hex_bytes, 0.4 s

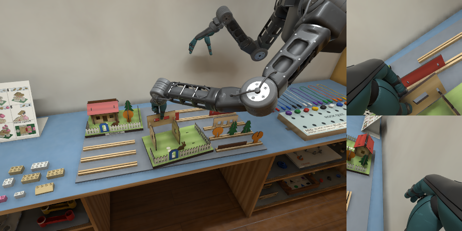R 160 348 1154, 0 100 0, -96 0 26, 96, tips 15 -12 123, 21 106 124, 4 106 125, -13 107 122. L -57 551 794, 2 100 -1, 29 -1 -96, 0, tips 16 -41 124, 21 -55 124, 4 -54 123, -10 -40 67. Base. Camera 705, 0 57 82, 100 0 0

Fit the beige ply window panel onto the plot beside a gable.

8008008008008008000008008008008008008008008008008008008007FA81A8F97E57F881CFF0800800800800800800800800800800800800800800800
